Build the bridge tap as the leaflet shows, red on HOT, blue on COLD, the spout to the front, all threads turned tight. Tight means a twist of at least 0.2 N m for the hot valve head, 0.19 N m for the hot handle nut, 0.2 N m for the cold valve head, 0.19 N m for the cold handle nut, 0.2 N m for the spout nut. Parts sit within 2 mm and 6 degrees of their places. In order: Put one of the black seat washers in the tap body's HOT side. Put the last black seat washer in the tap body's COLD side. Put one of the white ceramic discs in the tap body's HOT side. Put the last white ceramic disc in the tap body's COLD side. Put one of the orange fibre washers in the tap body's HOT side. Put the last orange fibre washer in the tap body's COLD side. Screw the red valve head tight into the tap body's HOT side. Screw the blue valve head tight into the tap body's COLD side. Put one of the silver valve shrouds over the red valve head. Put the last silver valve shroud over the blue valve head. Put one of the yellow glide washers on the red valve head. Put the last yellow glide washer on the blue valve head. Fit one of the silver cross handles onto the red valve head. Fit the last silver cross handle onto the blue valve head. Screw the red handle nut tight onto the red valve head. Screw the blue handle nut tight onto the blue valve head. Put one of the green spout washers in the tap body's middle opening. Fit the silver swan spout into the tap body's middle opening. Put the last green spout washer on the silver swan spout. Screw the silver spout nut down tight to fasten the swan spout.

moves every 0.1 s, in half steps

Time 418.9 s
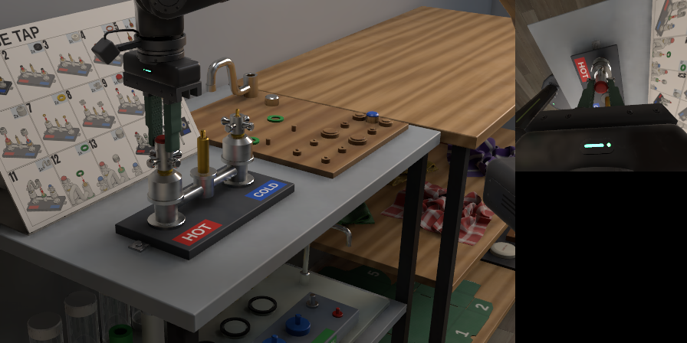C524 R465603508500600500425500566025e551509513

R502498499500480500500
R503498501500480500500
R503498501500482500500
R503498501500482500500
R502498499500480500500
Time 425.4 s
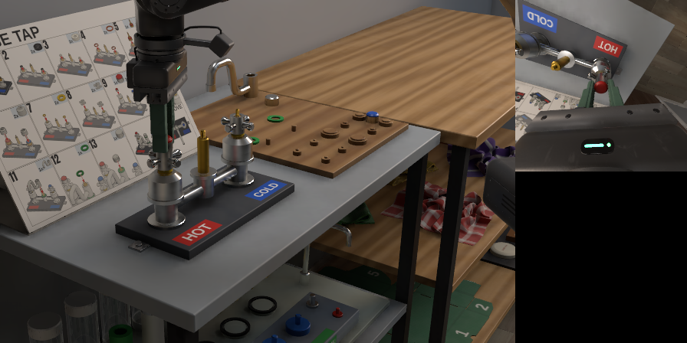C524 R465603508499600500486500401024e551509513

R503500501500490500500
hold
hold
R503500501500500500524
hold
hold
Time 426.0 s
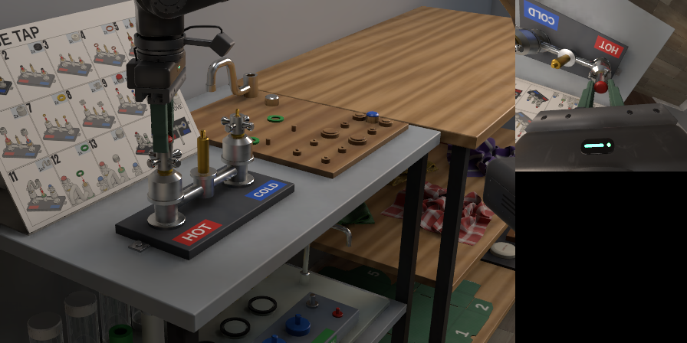C524 R465603508500600500489500401034e551509513

hold
R503498501500506500500
R503498501500534500500
R501498502500568500500
R501498502500590500500
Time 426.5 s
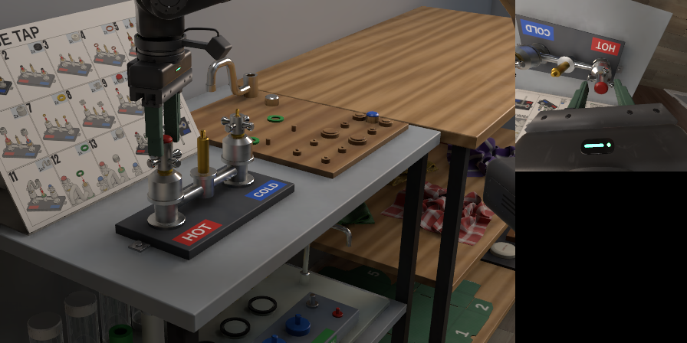C524 R465604508500600500464500407048e551509513

R503498501500600500500
R503498501500604500500
R503498501500602500500
R503498501500596500500
R503500501500582500500
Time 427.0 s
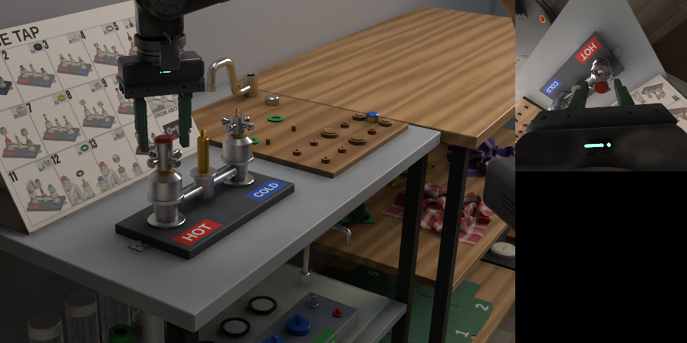C524 R465603508500600500403500474048e551509513

R501510502500550500500
R501520502
R503524501
R503520501500500500460
R503512501500500500460
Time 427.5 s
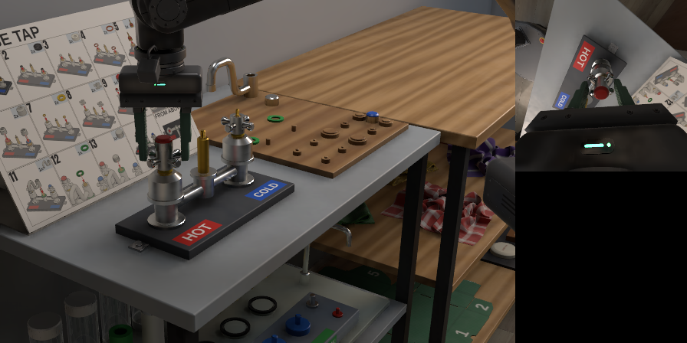C524 R465608508500600500400500497048e550511513

R503504501500500500460
hold
R503500501500500500467
hold
hold
R503500501498496501500
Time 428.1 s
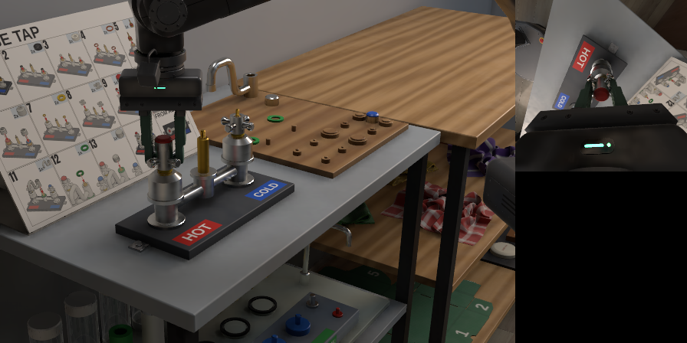C524 R465609508500600500400500496032e550511512

R503500501498494501500
R503500501500494500500
hold
R503500501500498500500
R503500501500498500500
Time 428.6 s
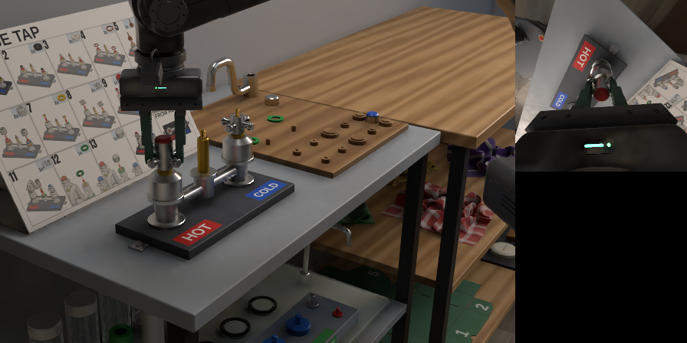C524 R465609508500600500400500492032e550511513

hold
hold
R503500501500498500500
R503500501500496500500
hold
hold
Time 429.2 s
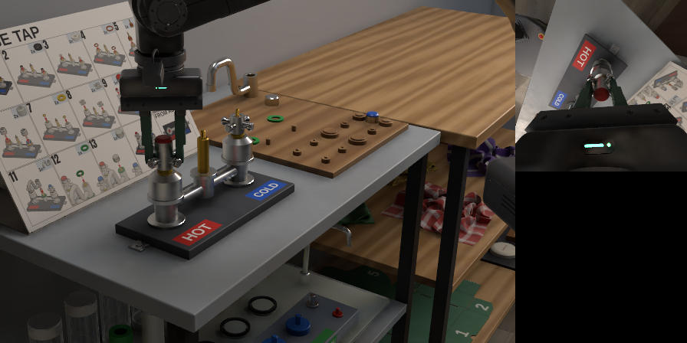C524 R465609508500600500400500490032e550511513

R503500501500494500500
R503500501500488500500
R503500501500486500500
R503500501500486500500
hold
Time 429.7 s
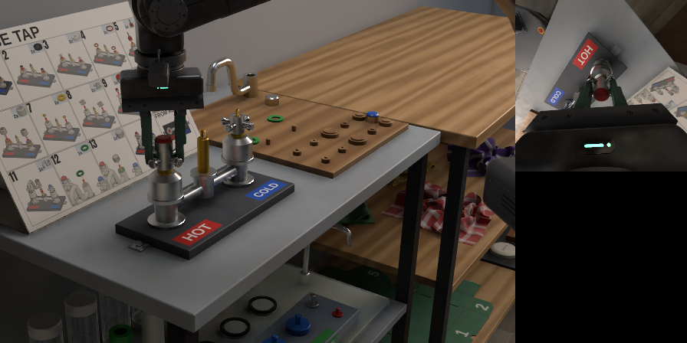C524 R465609508500600501402500481032e550511512

hold
R501500502498498501510
R501500502498498501508
R503500501500500500500
hold
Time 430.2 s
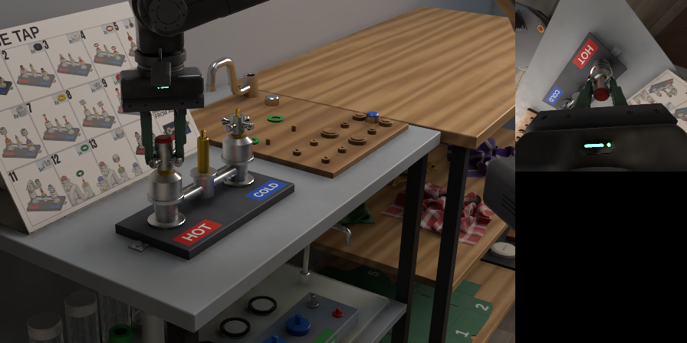C524 R465609508500600500402500479032e550511513

hold
hold
hold
hold
hold
hold
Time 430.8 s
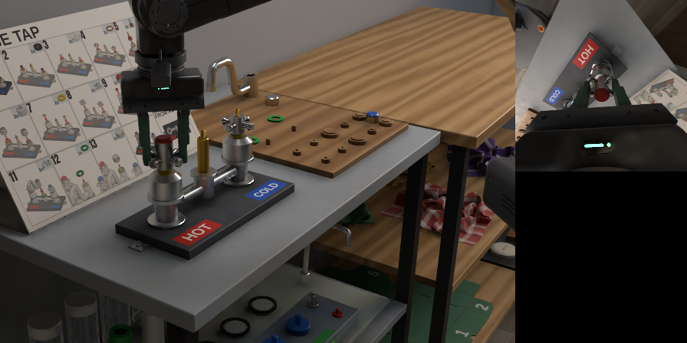C524 R466609508500600500402501479040e550511513

R500496500
R500486500
R503478501
R503474501
R501474502
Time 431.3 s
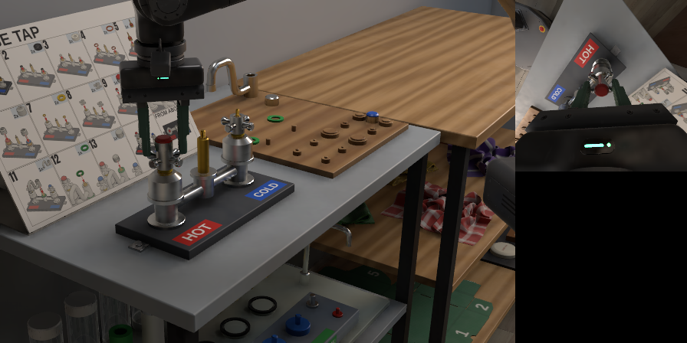C524 R466605508500600500402500479040e551510513

R501482502
hold
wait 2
R503498501500500500491
R503498501500500500460
hold
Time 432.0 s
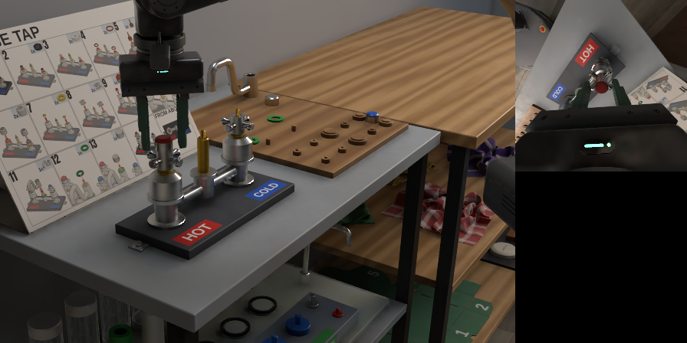C524 R465603508500600500402500479030e551509513

hold
R503498501
R503498501500508500500
R503498501500548500500
R503498501500592500500
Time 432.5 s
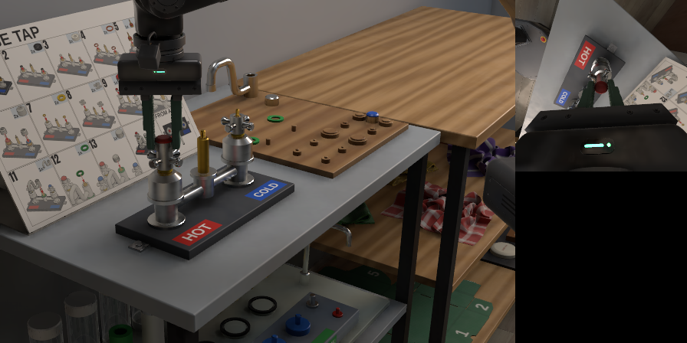C524 R465603508500600500400500504024e551509513

R503498501500612500500
R503498501500616500500
R503498501500616500500
R503498501500616500500
R503498501500616500500
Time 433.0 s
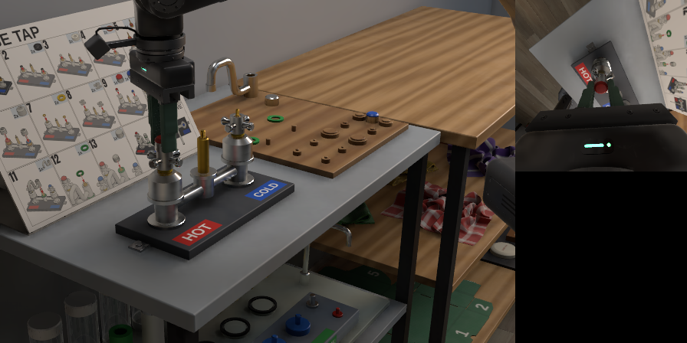C524 R465603508500600500457500590024e551509513

R503498501500616500500
R503498501500616500500
R501500502500616500500
R501500502500618500500
R503500501500618500500
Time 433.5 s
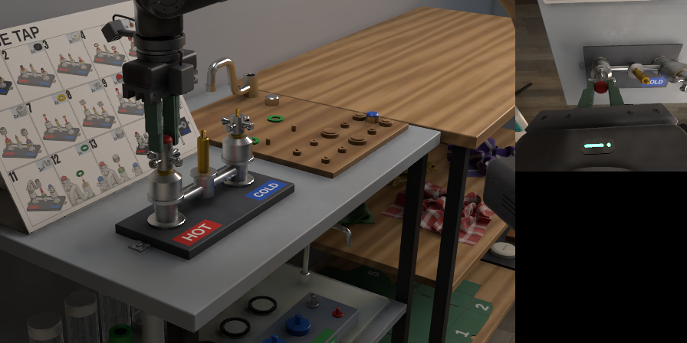C524 R465603508500600500560500580025e551509513

R503500501500616500500
R503500501500618500500
R501500502500618500500
R503498501500610500500
R503498501500570500500
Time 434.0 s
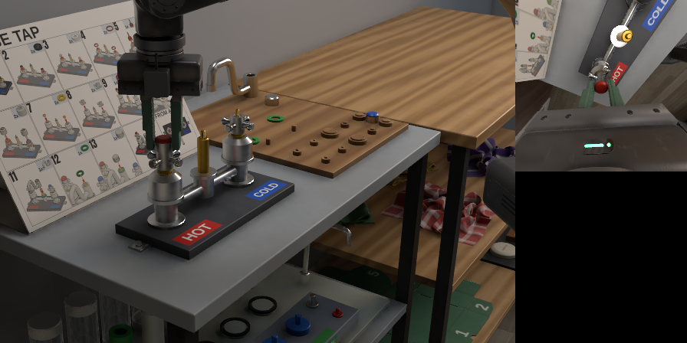C524 R465604508500600500600500491025e551509513

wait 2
R503498501500502500500
hold
R503498501500504500500
R503498501500512500500
R503498501500522500500
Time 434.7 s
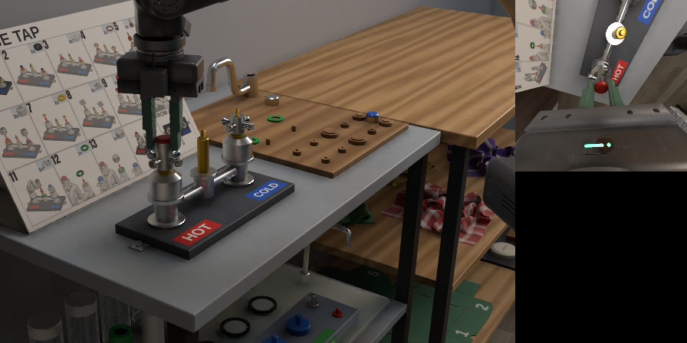C524 R465603508500600500599500483024e551509513

R503498501500518500500
hold
hold
R503498501500538500500
R503498501500568500500
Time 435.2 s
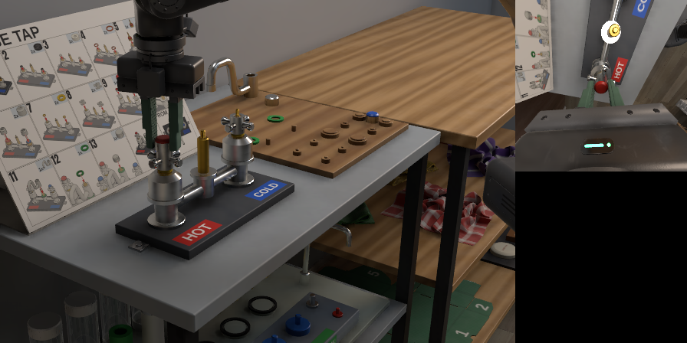C524 R465603508500600500594500466025e551509513

R503498501500552500500
hold
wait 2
R503500501500500500510
R503500501500500500507
hold
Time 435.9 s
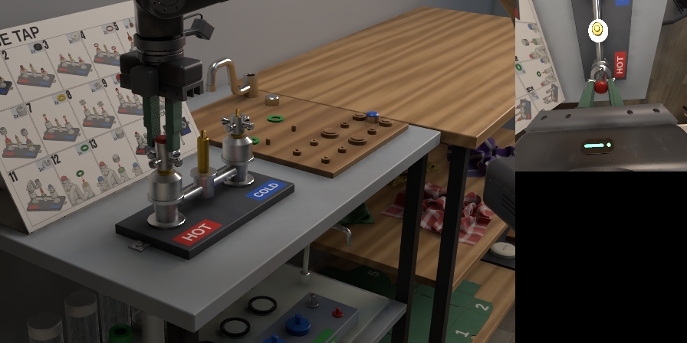C524 R465603508500600500584500446024e551509513

hold
hold
hold
R503498501500476500500
R503498501500432500500
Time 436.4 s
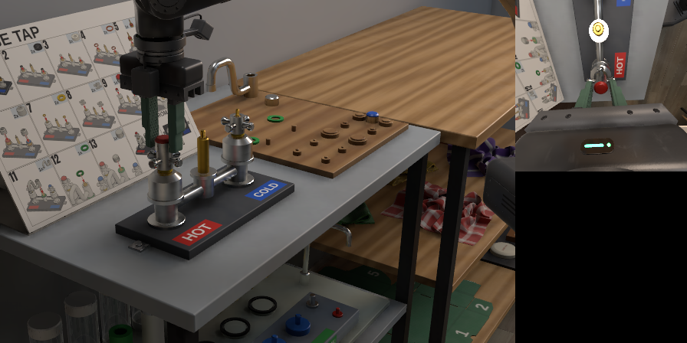C524 R465604508500600500588500452031e551509513

R501498502500400500500
R501498502500390500500
R503498501500390500500
R503498501500388500500
R503498501500388500500
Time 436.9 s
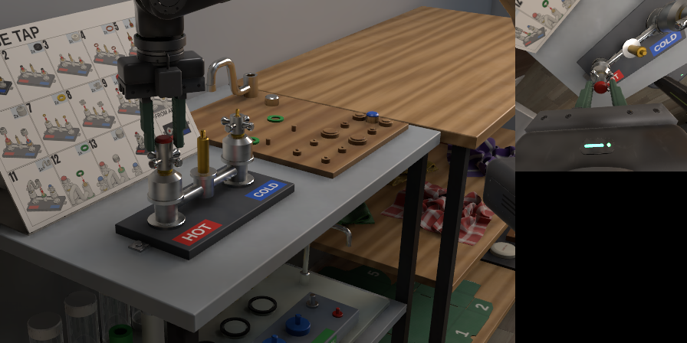C524 R465603508500600500588500548031e551509513

R503498501500390500500
R503498501500414500469
R501500502500458500500
hold
hold
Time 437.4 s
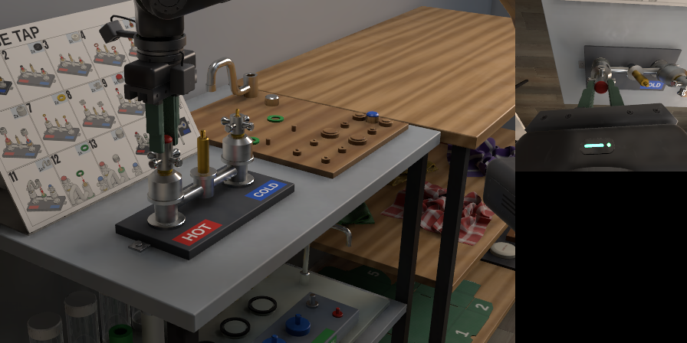C524 R465604508500600500545500589024e551509513

hold
hold
R503498501500528500500
R503498501500576500500
R503498501500608500500
R503500501498618501500
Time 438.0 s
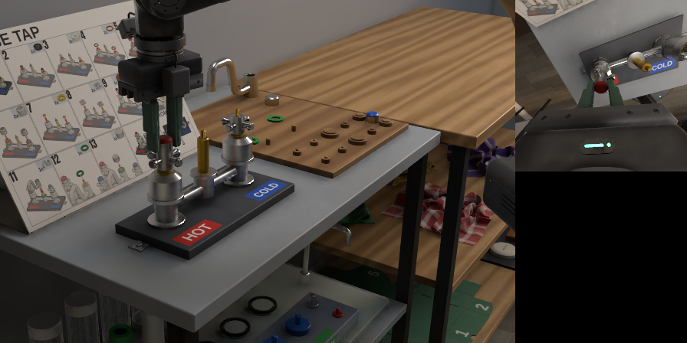C524 R465603508500600500581500559025e551509513

R503500501500620500500
R503498501500622500500
R503498503500622500500
R503498503500620500500
R503498503500594500500
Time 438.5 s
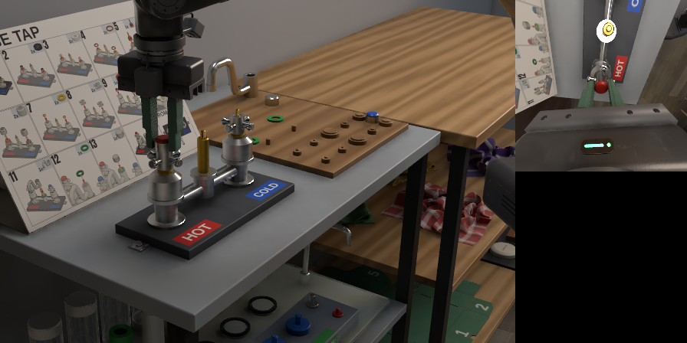C524 R465604508500600500588500453025e551509513

R503498501500546500500
R502500499500514500500
hold
hold
R503500501500514500500
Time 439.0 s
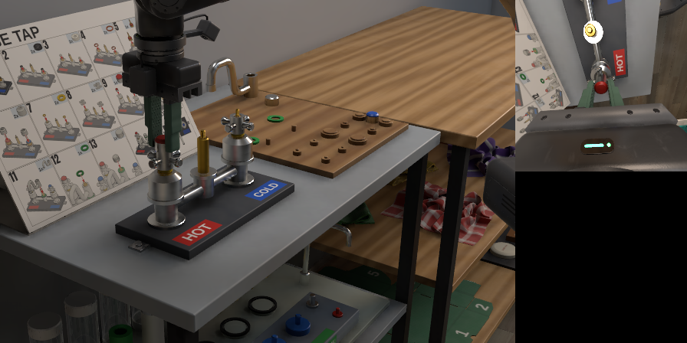C524 R465603508500600500577500436024e551509513

R503500501500524500500
R503498501500518500500
hold
hold
R503498501500514500500
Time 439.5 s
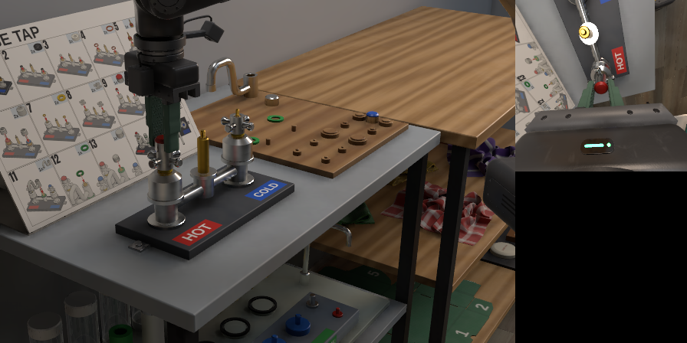C524 R465604508500600500569500428024e551509513

R503498501500524500500
R502498499498518501500
hold
R503498501500502500500
hold
R503498501500502500500
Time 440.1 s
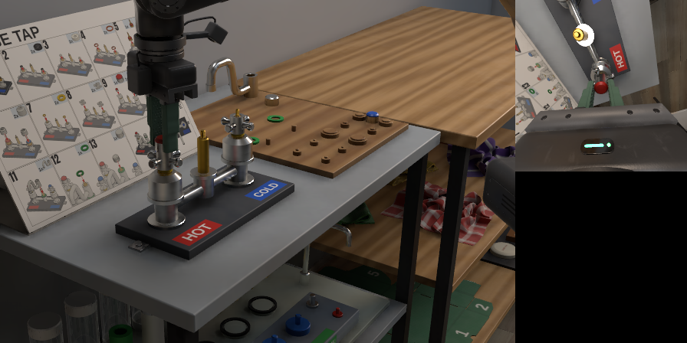C524 R465604508500600500561500421024e551509513

R503498501500512500500
R503498501500522500500
R502498499500518500500
hold
hold
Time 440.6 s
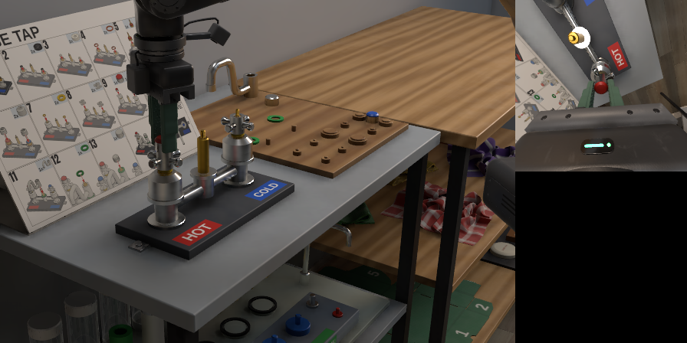C524 R465603508500600500552500414024e551509513

R503500501500512500500
R503500501500524500500
R503498501500518500500
hold
hold
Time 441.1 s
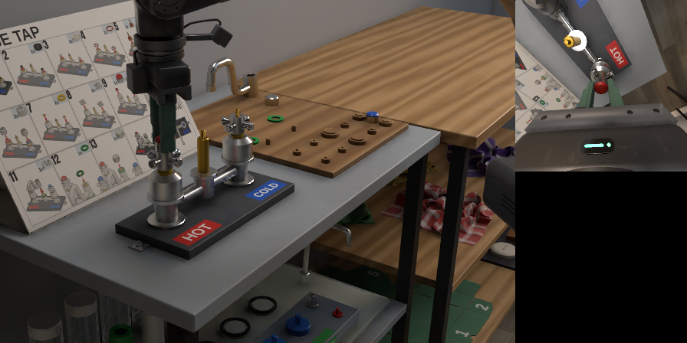C524 R465604508500600500542500409024e551509513

R502498499500502500510
R502498499500502500507
hold
hold
R501500502
hold
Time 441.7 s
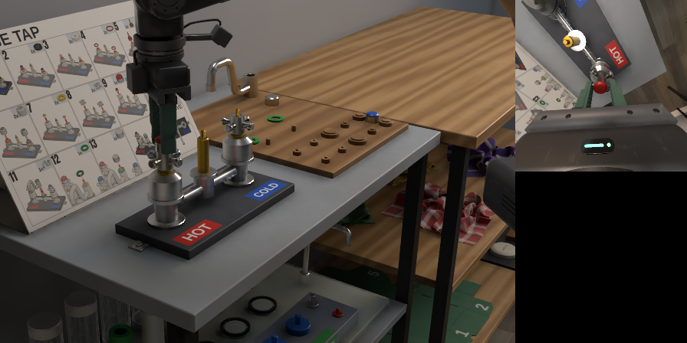C524 R465604508500600500542500409031e551509513

hold
hold
R503498501498450501500
R503498501498400501500
R503498503500382500500
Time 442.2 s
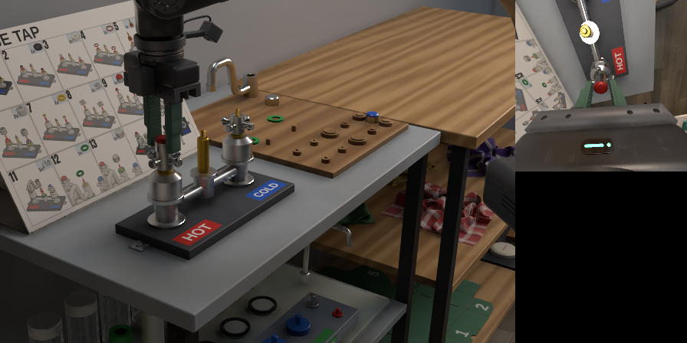C524 R465604508500600500579500438031e551509513

R503498501500382500500
R503498501500382500500
R501498502500382500500
R501500502500382500500
R503500501500380500500
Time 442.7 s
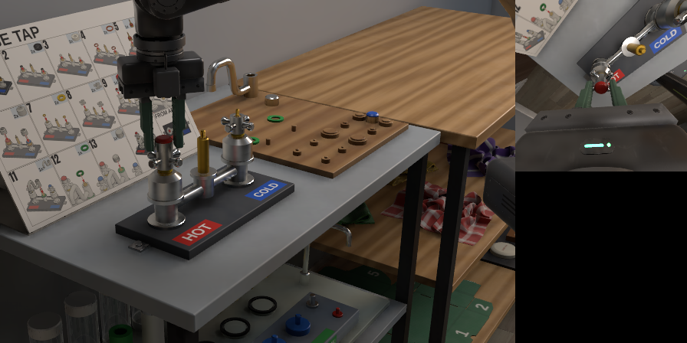C524 R465604508500600500590500544031e551509513

R503498501500380500500
R503498501500390500469
R503498501500432500500
R503498501500476500500
hold
